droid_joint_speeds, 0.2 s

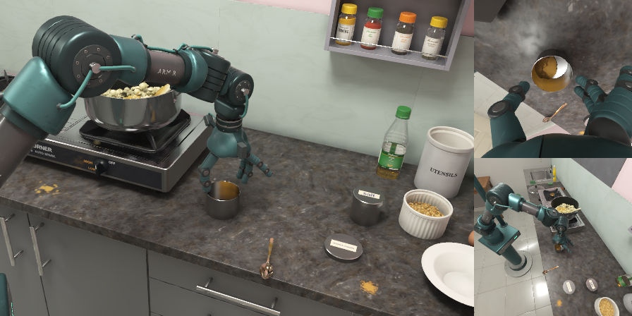R joints -17 41 76 0 62 11, 658 195 94, 0 0 -100, 99 11 0, 80, tips 0 -51 144, 35 102 129, 12 46 146, -12 47 146, -35 102 129. Camera 235 -663 749, 39 75 -53, 90 -43 6

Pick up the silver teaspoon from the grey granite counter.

[0.07, -0.02, -0.03, 0.00, 0.06, -0.72, 0.49, 0.000, 0.008, -0.010, 0.000, 0.000, 0.000, 0.000, -0.034, -0.043, 0.000, -0.035, -0.047, 0.000, 0.000, 0.000]
